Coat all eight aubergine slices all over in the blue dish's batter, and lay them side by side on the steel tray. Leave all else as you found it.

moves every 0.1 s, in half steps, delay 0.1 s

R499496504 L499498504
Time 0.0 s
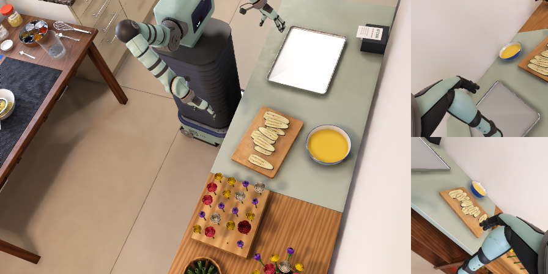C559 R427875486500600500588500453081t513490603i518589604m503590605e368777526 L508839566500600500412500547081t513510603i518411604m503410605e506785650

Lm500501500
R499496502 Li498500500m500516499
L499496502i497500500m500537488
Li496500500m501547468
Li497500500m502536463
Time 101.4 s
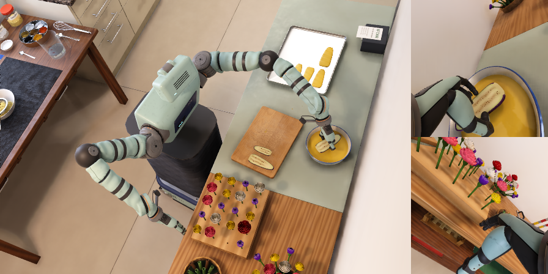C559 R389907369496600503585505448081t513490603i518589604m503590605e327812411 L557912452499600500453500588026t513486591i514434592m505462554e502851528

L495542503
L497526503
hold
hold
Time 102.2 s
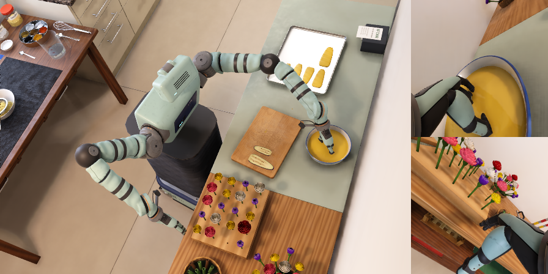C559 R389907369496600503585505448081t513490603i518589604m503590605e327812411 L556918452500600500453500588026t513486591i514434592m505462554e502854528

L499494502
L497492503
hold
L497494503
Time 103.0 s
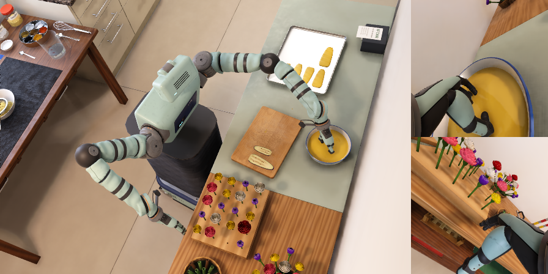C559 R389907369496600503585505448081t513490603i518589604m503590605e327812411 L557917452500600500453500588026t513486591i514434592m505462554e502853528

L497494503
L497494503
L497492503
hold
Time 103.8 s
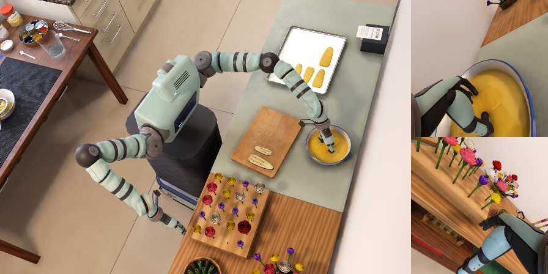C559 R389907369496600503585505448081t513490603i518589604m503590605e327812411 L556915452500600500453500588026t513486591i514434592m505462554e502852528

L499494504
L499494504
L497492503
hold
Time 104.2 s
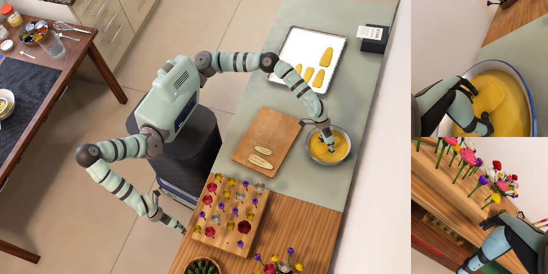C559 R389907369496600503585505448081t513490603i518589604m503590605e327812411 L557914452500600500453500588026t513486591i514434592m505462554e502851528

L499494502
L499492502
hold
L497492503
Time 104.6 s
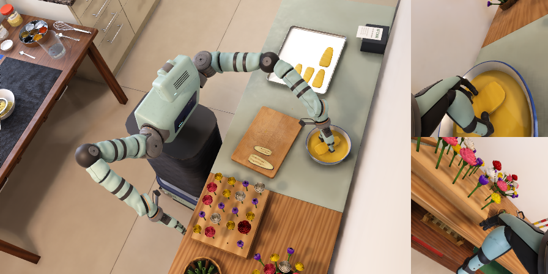C559 R389907369496600503585505448081t513490603i518589604m503590605e327812411 L557914452500600500453500588026t513486591i514434592m505462554e502851528

hold
L497492503
hold
L499494502
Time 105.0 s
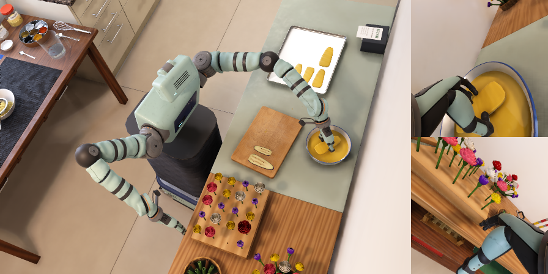C559 R389907369496600503585505448081t513490603i518589604m503590605e327812411 L557913452500600500453500588026t513486591i514434592m505462554e502850529

L499494502
L497492503
L497492503
L497494503
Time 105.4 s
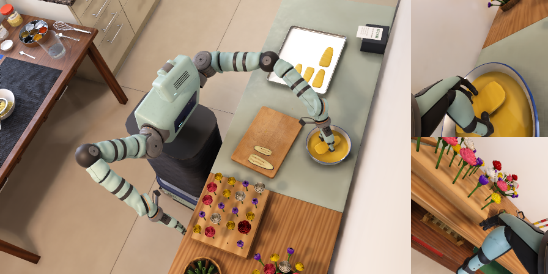C559 R389907369496600503585505448081t513490603i518589604m503590605e327812411 L557912452500600500453500588026t513486591i514434592m505462554e502850529

L497494503
L497492503
hold
L499494502
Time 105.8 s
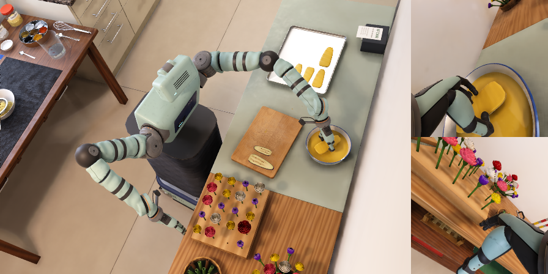C559 R389907369496600503585505448081t513490603i518589604m503590605e327812411 L556911452500600500453500588026t513486591i514434592m505462554e502850529

hold
L497496503
hold
hold
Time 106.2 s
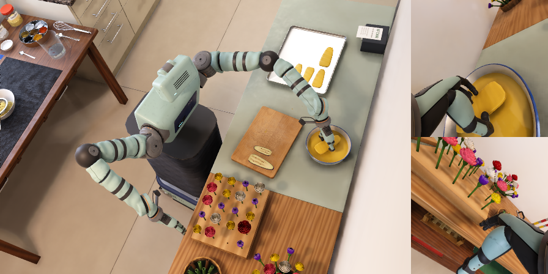C559 R389907369496600503585505448081t513490603i518589604m503590605e327812411 L556911452500600500453500588026t513486591i514434592m505462554e502850529

hold
hold
L497474503
L498452509500498500500
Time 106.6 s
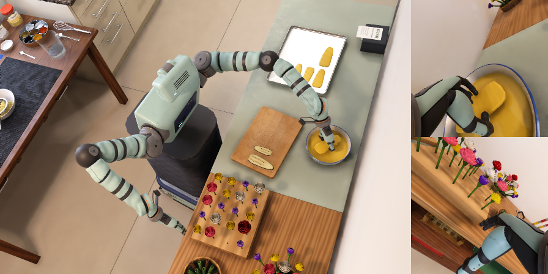C559 R389907369496600503585505448081t513490603i518589604m503590605e327812411 L556909452500600500453500588026t513486591i514434592m505462554e502849529

L497452540500494500500
L496464576500490500500e496450563
L497478600500486500500e493450579
L496490612502484501500e491466587
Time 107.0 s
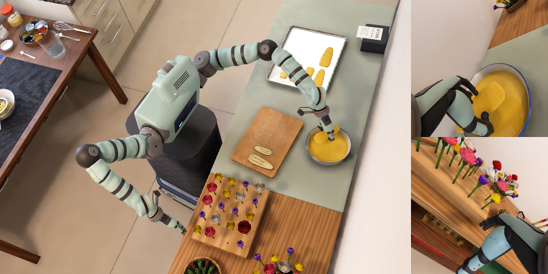C559 R389907369496600503585505448081t513490603i518589604m503590605e327812411 L556902466501600500446501584026t513486591i514434592m505462554e501838542

L496496615502484501500e487476589
L496498615500484500500e481478587
L495500614502486501500e480490585
L495498614502486501500e477502588
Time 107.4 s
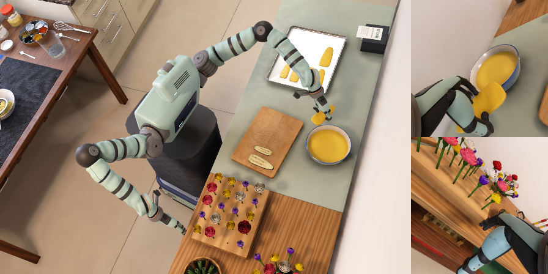C559 R389907369496600503585505448081t513490603i518589604m503590605e327812411 L556902490500600500437501578026t513486591i514434592m505462554e497833562

L495498617502484501500e474512589
L496498615502484501500e469520589
L495498614500484500500e465518581
L496496612500484500500
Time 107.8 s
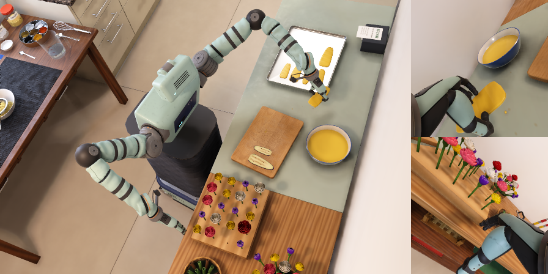C559 R389907369496600503585505448081t513490603i518589604m503590605e327812411 L555902512500600500429500570026t513486591i514434592m505462554e492836578

L496496612502484501500
L499498612502484501500
L502500612502484501500
L505500612502484501500
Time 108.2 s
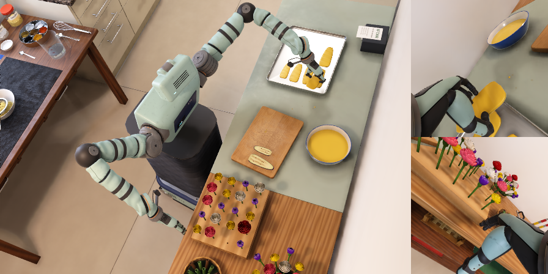C559 R389907369496600503585505448081t513490603i518589604m503590605e328811411 L555902540500600500420500560026t513486591i514434592m505462554e479840597

L506502610501484498500
L509502610501484498500
L510502611500484500500
L512504610500486500500
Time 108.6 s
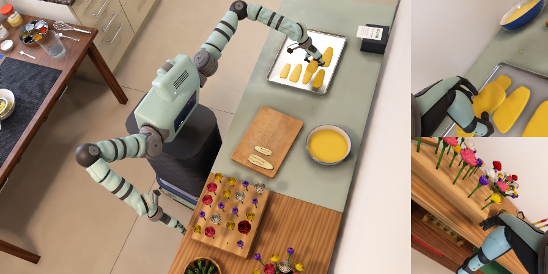C559 R389907369496600503585505448081t513490603i518589604m503590605e328811411 L557903565500600500413500550026t513486591i514434592m505462554e472843605

L511514604502486501500
L512524591503486500500
L506544561501490498500
L501558527
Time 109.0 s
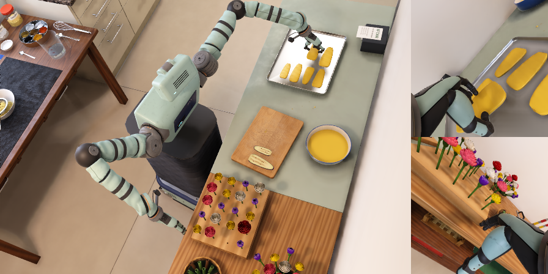C559 R389907369496600503585505448081t513490603i518589604m503590605e328811411 L560910584500600500409500542026t513486591i514434592m505462554e470844606

L499550507
L499530502
L497512500
hold
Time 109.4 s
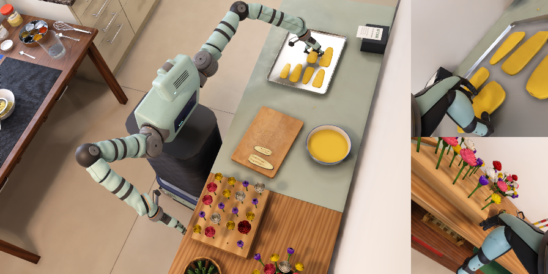C559 R389907369496600503585505448081t513490603i518589604m503590605e328811411 L560918585500600500409500541026t513486591i514434592m505462554e473845604

hold
hold
hold
hold
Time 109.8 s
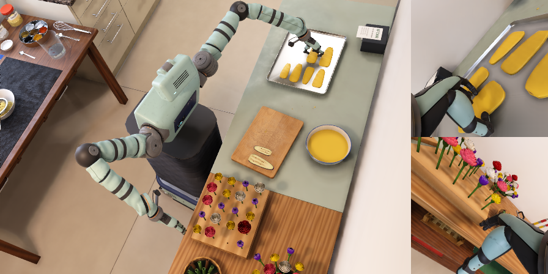C559 R389907369496600503585505448081t513490603i518589604m503590605e328811411 L560918585500600500409500541026t513486591i514434592m505462554e473845604

L498496499
L498496496
hold
hold
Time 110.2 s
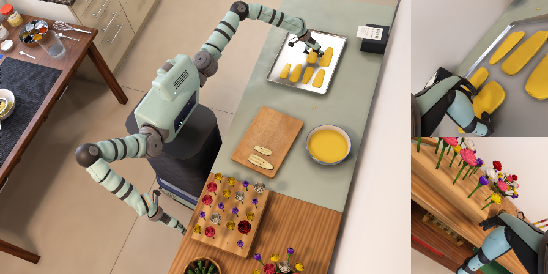C559 R389907369496600503585505448081t513490603i518589604m503590605e328811411 L560918585500600500409500541026t513486591i514434592m505462554e473845604

L497496500
hold
hold
hold
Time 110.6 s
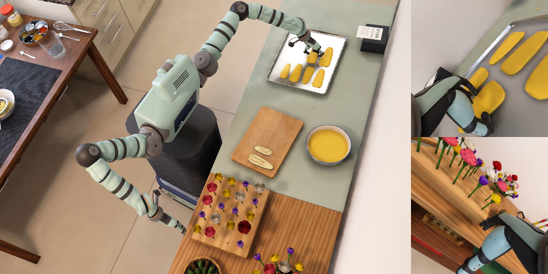C559 R389907369496600503585505448081t513490603i518589604m503590605e328811411 L560918585500600500409500541026t513486591i514434592m505462554e473845604

Lt500498500i500502500
Lt499500500i500501500
Lt499501500i500499500
Lt500502500i500498500
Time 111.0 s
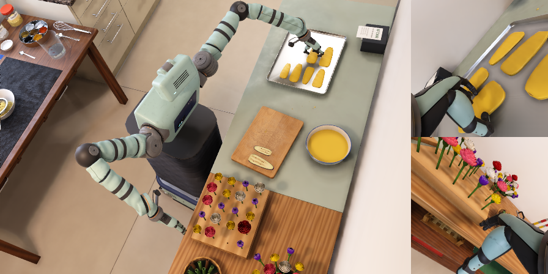C559 R389907369496600503585505448081t513490603i518589604m503590605e328811411 L560918585500600500409500541026t512486591i514434592m505462554e473845604

Lt500503500i500497500
Lt500505502i499496502m500501502
Lt500504502m500501505
Lm500500505
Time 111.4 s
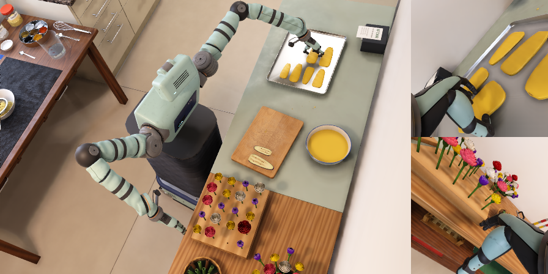C559 R389907369496600503585505448081t513490603i518589604m503590605e328811411 L560918585500600500409500541032t512491592i513429593m505463556e473845604

Lt501502500m500500505
Lm500500504
L497482500t500502501i500499501
L497458500
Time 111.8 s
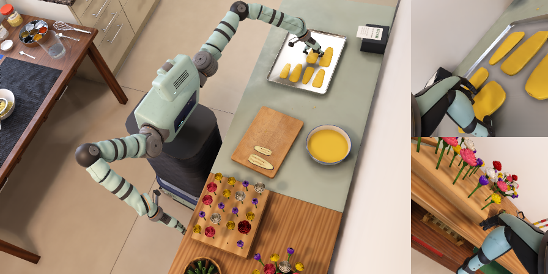C559 R389907369496600503585505448081t513490603i518589604m503590605e328811411 L560918585500600500409500541034t513492592i513429594m505463561e473845604

L490440487500504500500i500499501
L480436465500512500500t500501501
L467452440500520500500t500500499i500500499
L455476420500528500500
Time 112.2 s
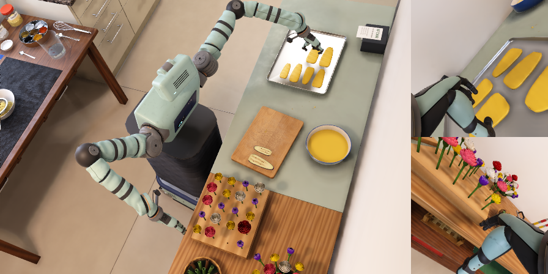C559 R389907369496600503585505448081t513490603i518589604m503590605e328811411 L556905577500600500413500549036t512494594i513428594m505463562e468844607

L449492409499532502500
L447496405499532502500
L447498405499534502500
L447498405499534502500
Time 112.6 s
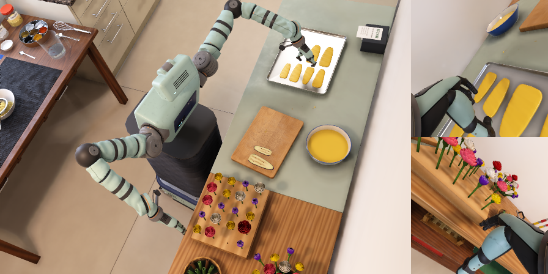C559 R389907369496600503585505448081t513490603i518589604m503590605e328811411 L545905557500600501427500568035t512493593i513428594m505463562e467844608

L446498404499534502500
L446498404499534502500
L446498404499532502500
L446500406499532502500
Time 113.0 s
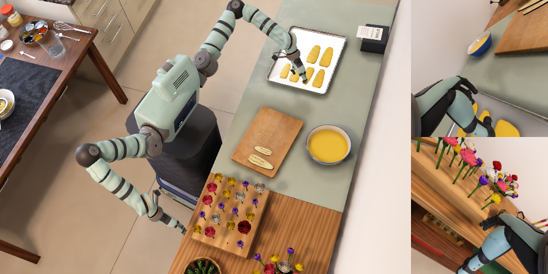C559 R389907369496600503585505448081t513490603i518589604m503590605e328811411 L534905536500600501446499584035t512493593i513428594m505463562e471843605

L447498405497534500500
L447498405497534500500
L446498406499532502500
L447498408499532502500
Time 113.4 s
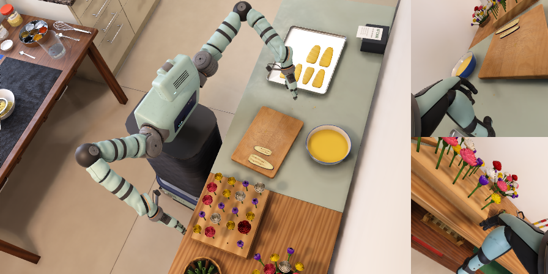C559 R389907369496600503585505448081t513490603i518589604m503590605e328811411 L523905515500600500469500595035t512493593i513428594m505463562e480841597

L449496406500532500500e549488439
L449496406500532500500e549486434
L447496408497534500500e547490427
L447498408497534500500
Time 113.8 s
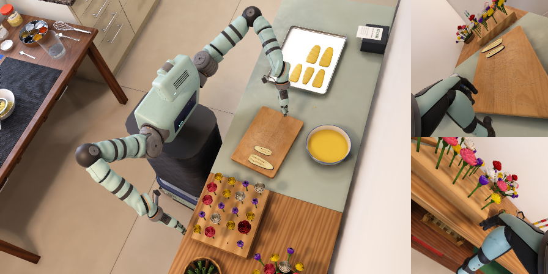C559 R389907369496600503585505448081t513490603i518589604m503590605e328811411 L511905494500600501494499600035t512493593i513428594m505463562e490839584

L447498408500532500500
L447496408500532500500
L447496408497532500500
L449498409497532500500e528506406
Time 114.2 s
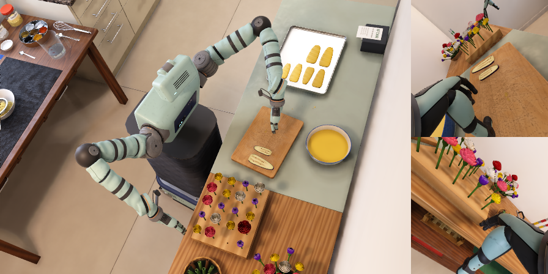C559 R389907369496600503585505448081t513490603i518589604m503590605e328811411 L500905473500600501519499598035t512493593i513428594m505463562e498839565

L449498409497532500500e521508402
L447496408499532502500e516514401
L449498409500532500500
L450500410498530499500
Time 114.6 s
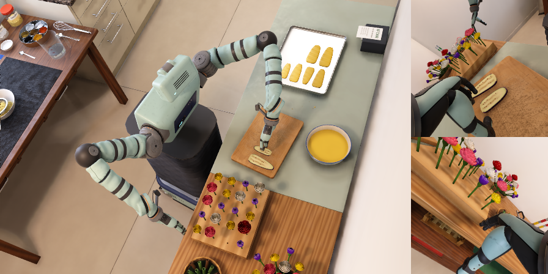C559 R389907369496600503585505448081t513490603i518589604m503590605e328812411 L489905452500600501543499590035t512493593i513428594m505463562e502841542

L457510427497526500500
L472524453497518500500
L487524478497508500500
L495510496
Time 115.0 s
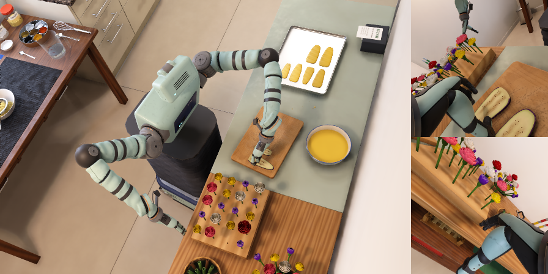C559 R389907369496600503585505448081t513490603i518589604m503590605e327812411 L482909440500600500555500584035t512493593i513428594m505463562e502847529

L499500502
L500498503
hold
hold
